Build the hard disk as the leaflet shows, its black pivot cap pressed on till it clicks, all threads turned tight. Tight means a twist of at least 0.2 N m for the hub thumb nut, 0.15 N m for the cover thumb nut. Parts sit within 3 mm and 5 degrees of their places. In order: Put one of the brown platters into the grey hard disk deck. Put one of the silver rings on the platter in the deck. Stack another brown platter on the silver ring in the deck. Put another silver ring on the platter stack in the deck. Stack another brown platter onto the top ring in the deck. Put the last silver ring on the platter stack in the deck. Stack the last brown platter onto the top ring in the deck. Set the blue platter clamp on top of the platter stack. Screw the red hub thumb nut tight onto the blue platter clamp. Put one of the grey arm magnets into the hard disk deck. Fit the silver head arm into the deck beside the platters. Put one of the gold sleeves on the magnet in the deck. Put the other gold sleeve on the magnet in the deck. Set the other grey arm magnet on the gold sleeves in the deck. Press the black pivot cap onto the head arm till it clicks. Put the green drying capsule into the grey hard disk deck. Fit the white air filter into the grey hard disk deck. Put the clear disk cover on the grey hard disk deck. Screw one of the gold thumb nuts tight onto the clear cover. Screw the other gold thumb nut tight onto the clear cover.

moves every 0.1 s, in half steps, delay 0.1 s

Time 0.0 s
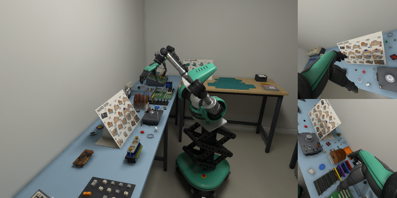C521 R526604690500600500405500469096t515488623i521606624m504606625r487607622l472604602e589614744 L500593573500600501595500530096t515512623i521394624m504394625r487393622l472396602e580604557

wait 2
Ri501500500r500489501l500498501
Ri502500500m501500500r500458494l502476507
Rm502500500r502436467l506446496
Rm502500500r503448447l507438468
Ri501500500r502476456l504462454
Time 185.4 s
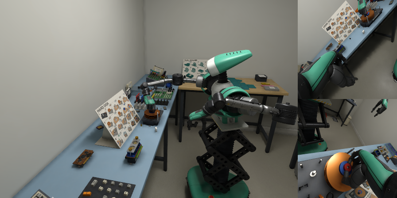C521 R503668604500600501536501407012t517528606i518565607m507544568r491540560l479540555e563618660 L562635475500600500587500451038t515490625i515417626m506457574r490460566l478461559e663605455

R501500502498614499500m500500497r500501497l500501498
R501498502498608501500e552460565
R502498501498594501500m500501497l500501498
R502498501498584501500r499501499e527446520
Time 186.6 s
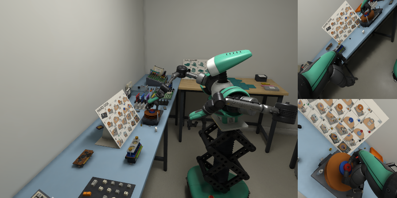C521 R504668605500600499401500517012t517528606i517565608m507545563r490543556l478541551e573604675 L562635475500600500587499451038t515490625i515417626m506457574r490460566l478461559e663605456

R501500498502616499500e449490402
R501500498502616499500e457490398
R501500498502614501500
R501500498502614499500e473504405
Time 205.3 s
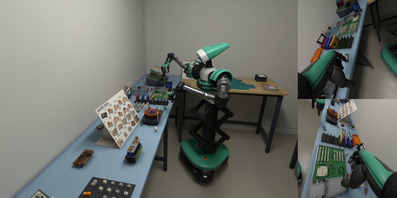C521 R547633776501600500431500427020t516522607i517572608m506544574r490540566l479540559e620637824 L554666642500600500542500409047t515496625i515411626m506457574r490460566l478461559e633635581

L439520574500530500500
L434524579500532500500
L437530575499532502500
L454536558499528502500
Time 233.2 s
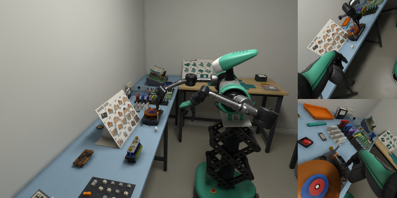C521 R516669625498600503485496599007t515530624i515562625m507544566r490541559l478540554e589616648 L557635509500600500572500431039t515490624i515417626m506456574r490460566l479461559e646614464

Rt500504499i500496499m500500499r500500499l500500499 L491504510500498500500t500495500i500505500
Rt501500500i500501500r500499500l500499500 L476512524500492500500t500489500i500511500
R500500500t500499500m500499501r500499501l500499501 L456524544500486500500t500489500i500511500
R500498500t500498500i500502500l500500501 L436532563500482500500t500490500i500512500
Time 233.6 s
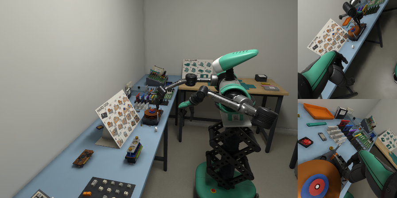C521 R516669625498600503485496599008t515530624i515562625m507544565r490541558l478540553e589616648 L554636512500600500574500432032t515486624i515422626m506456574r490460566l479461559e643614463

R500482500t500497500i500502500 L424536574500478500500t500491500i500506500
R499460502t500497500i500503500 L421538577499476502500t500501500
R513452514500492500500t500499500i500503500 L424536576499478502500t501495499i501508498m500500499r500500499l500500499
R538460534500478500500i500503500m500500502r500500502l501500502 L427534573499478502500t500497500i500502500m500500501r500500501l500500501
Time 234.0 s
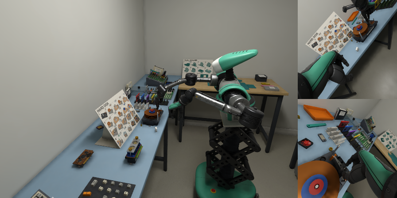C521 R516665625499600503485497599012t515527624i515564625m507543566r490541559l478540554e589614649 L539644526501600500583499444017t515476625i515432626m506456574r490460566l479461559e625614464

R559468555498468499500r500498503l500500503e529468623 L429532573499478502500t500496499i500504499m500501500r499500500l501500500
R576468570499460498500t500499500m500500502r500498503e554450638 L426532576499478504500t499499500i499498500m500500501r500500501l500500501
R588466577501452498500m500500502r500499503l500500502e574448640 L423534580499478504500
R592466579501450498500m500500502e592462637 L421538579499476502500t500500501e400526565
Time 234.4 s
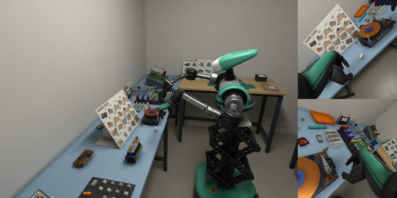C521 R527657635498600503464497593013t515527624i515567625m507543568r490539562l478540556e596606672 L523651542501600500591499458011t515473624i515436625m506457574r490460566l479461559e602620471

R591464581499450496500m500500502r500501503l501499503e605480626 L420538577499476502500e409522571
R591464581499450496500m500500502l500500501e620494616 L420538577499476502500
R589464580499450498500m500500502l500500501 L421540577499476502500
R589466580501450498500m500500502l501499501 L421542577499476504500
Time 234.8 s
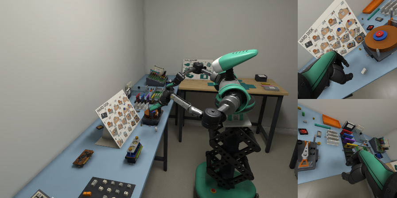C521 R546650652498600502433497574014t515526624i515568625m507543570r490540565l478540559e618601699 L506659558501600500597499474013t515473625i515434625m506456575r490460566l478461560e582625486

R589464580501450498500m499500502l501499501 L421544577499476504500
R589464580501452496500m499500502 L424544576499476502500
R589464580501452496500m500500502 L431546567499476502500
R589466582499450498500 L446546551499480502500
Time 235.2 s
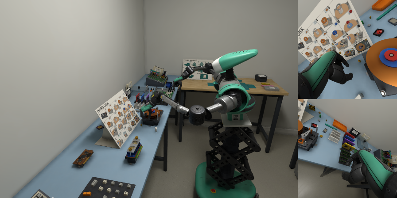C521 R565643669498600501411498545014t515526624i516568625m506543573r490540566l479539560e651608715 L490669575501600500600499491012t515473625i515434625m506456575r490460566l478461560e569630507

R589468582499450498500 L463540533499486502500
R589468580501450498500m500501501 L483526514
R589470580501452498500e603554469 L493514502
R589478580501452498500e578550468 L499504498499498502500e499496498
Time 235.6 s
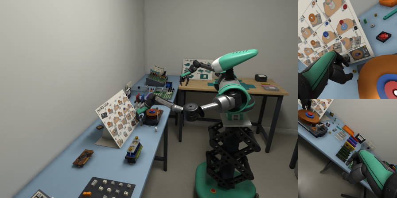C521 R584636686499600501400499509014t515526624i516568625m507543574r490540566l479539560e682619714 L482677583501600500600499501012t515473625i515434625m506456575r490460566l478461560e565632521

R582486576499454496500e558542473
R565500563499464496500
R544508542499474498500
R521508521
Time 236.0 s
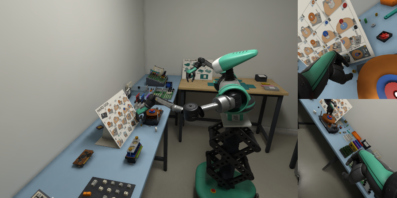C521 R601633701499600500403499478015t515526624i516568625m506544575r490540566l479539560e696628708 L481677583500600500600500502012t515473625i515434625m506456575r490460566l478461560e565632521

R505502506501496498500
hold
hold
hold
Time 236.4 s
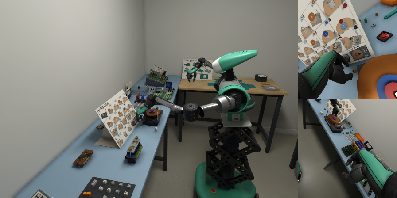C521 R604634704500600500404500472015t515526624i516568625m506544575r490540566l479539560e698629707 L481677583500600500600500502012t515473625i515434625m506456575r490460566l478461560e565632521

L500522500
L499542502
L499544502
L500530500
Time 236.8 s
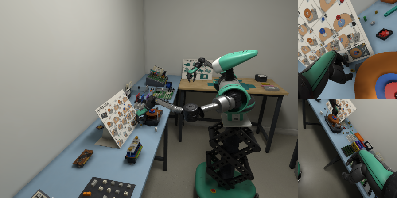C521 R604634704500600500404500472015t515526624i516568625m506544575r490540566l479539560e698629707 L481682583501600500600499502012t515473625i515434625m506456575r490460566l478461560e565634521

L502516501
hold
hold
L500500500
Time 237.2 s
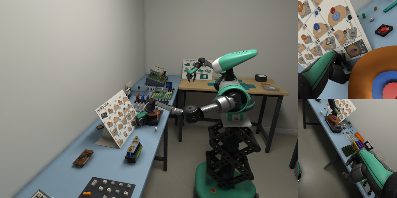C521 R604634704500600500404500472015t515526624i516568625m506544575r490540566l479539560e698629707 L481686583500600500600500502012t515473625i515434625m506456575r490460566l478461560e565636522

Lt500496500i500501501
Lt500493500i500503501
Li500504500
Lt500494500i501507500
Lt500494500i501507500
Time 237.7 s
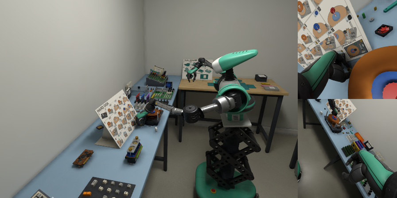C521 R604634704500600500404500472015t515526624i516568625m506544575r490540566l479539560e698629707 L481686583500600500600500502005t515467625i515437626m506456575r490460566l478461560e565636522

Lt500494500
Lt500497499i500503499
Lt501494497i501507497m500500497r500499498l501500498
L500498500r500500497
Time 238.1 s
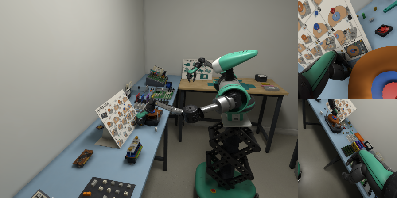C521 R604634704500600500404500472015t515526624i516568625m506544575r490540566l479539560e698629707 L481686583500600500600500502001t515464625i515440626m506456574r490460566l478461560e565636522

L500486500t501491498i502508498m500500497l501500497
L500468500i501507498m500500497r500500497
L502442501500504500500m500500497r500500497l500500498
L505416506500506500500e496464493
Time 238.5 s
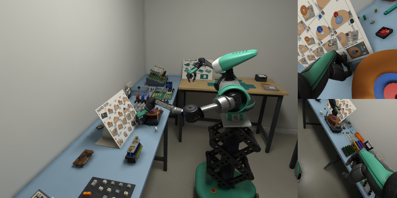C521 R604634704500600500404500472015t515526624i516568625m506544575r490540566l479539560e698629707 L481682583500600500600500502000t515464625i516441626m506456570r490460563l479461557e565635522

L512394510500508500500i501508498m500500497r500499498l500500498e496454493
L520380516500510500500e495452496
L531382528500512500500e495454503
L546392542500512500500m500500499r499499498l500499499e495458509
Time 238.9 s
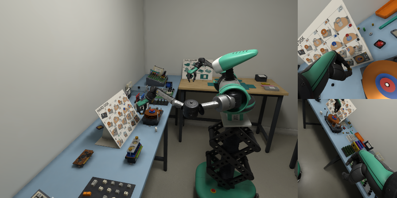C521 R604634704500600500404500472015t515526624i516568625m506544575r490540566l479539560e698629707 L485659586500600500600500495000t515463625i516441626m507456567r491459560l479461555e564626520

L564418558500512500500e496468513
L579452571500510500500e495482517
L588494577501510498500
L590528578501512498500
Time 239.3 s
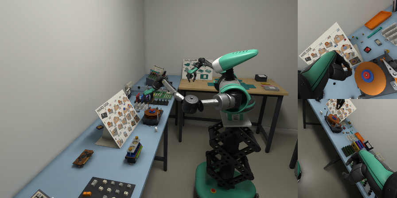C521 R604634704500600500404500472015t515526624i516568625m506544575r490540566l479539560e698629707 L499644599499600500599501487000t515463625i516441626m507456567r490458559l478460554e564619522

L585556574501512498500
L576570568500512500500
L558568550500510500500
L540558534501508498500e501520511
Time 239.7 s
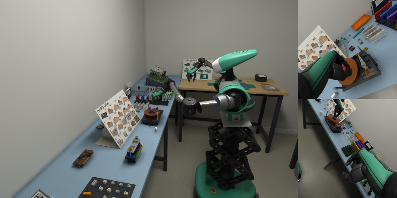C521 R604634704500600500404500472015t515526624i516568625m506544575r490540566l479539560e698629707 L516656614499600500598501478000t515463625i516441626m507456567r490458559l478460554e563625527

L520538516501504498500
L507520504
L500508500
hold
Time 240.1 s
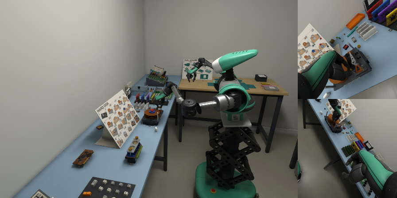C521 R604634704500600500404500472015t515526624i516568625m506544575r490540566l479539560e698629707 L520664617500600500597500476000t515463625i516441626m507456567r490458559l478460554e563628528

hold
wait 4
L501500498
L503504497
L503508497502500501500
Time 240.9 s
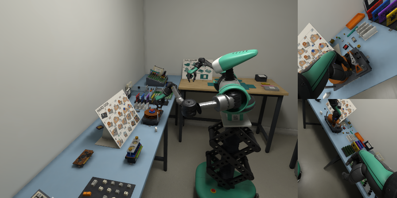C521 R604634704500600500404500472015t515526624i516568625m506544575r490540566l479539560e698629707 L520664617500600500597500476000t515463625i516441626m507456567r490458559l478460554e563628528

L503510497
L503508497
L501506496
L501504498
